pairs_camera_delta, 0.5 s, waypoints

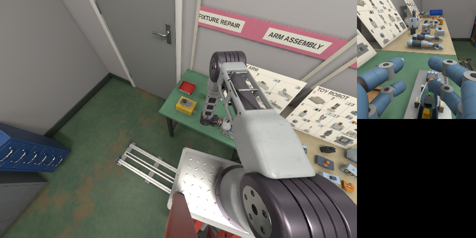R 421 66 783, 96 29 3, -25 87 -42, 32, tips 18 -24 147, 18 24 147, -18 24 147, -18 -24 147. Base. Camera 1573, 0 -44 -90

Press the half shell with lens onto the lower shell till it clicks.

position x=+61 y=-12 z=+3 rotation rx=-1.1 ry=-21.8 rz=-26.5 grip=+10 thumb thumb_x=+0 thumb_y=-5 thumb_z=+0 index index_x=+0 index_y=+6 index_z=+0 middle middle_x=+0 middle_y=+5 middle_z=+0 ring ring_x=+0 ring_y=-5 ring_z=+0 | base forward=+0 left=+0 turn_left=+0.0
